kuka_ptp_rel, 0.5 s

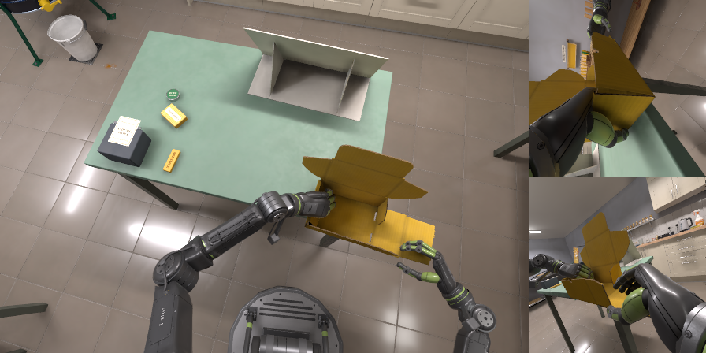R joints -18 27 24 96 121 -61 -36, 381 -300 37, 26 90 -36, 89 -7 45, 35, tips 15 22 124, 21 72 126, 4 72 125, -12 73 122, -27 75 109. L joints 50 20 -61 87 66 -47 -65, 534 -52 22, 55 -18 -81, 22 97 -6, 31, tips 15 -24 125, 20 -71 126, 4 -68 125, -13 -65 122, -28 -66 109. Torso joints 385. Base. Camera 289 55 909, 33 7 -94, 9 -99 -4

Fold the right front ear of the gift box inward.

R: PTP_REL {A1 2.56, A2 -0.71, A3 -4.35, A4 1.52, A5 -3.64, A6 4.21, A7 3.31}
R: GRIP(35.9)
L: GRIP(28.7)
